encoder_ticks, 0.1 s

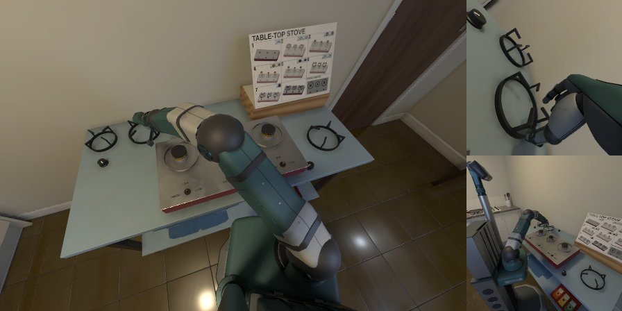R joints -57 50 73 0 -23, 489 652 75, 41 19 -89, 24 92 30, 39, tips 15 10 125, 15 84 125, 6 44 74. Torso joints 479. Base. Camera 9 183 658, 54 8 -84, 14 -99 0
1404,2616,2875,2043,1786,39,15,10,125,15,84,125,6,44,74,479,0,0,2048

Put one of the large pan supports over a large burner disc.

1403,2626,2869,2033,1783,39,15,10,125,15,84,125,6,44,75,479,0,0,2048
